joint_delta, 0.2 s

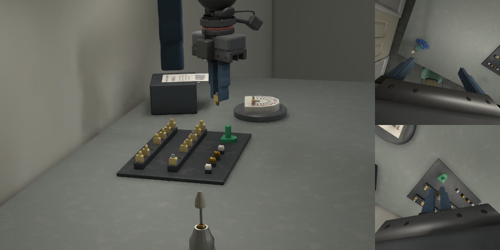R joints -38 119 23 108 107 -66 -9, 694 -516 106, 0 0 -100, -62 78 0, 13. L joints 108 33 -90 97 -74 97 -115, 773 72 319, 0 0 -100, 0 -100 0, 110. Torso joints 606. Base. Camera 762 698 437, 0 -95 -31, -100 1 -4

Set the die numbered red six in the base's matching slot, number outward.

R550461458508480479567487 B500500500
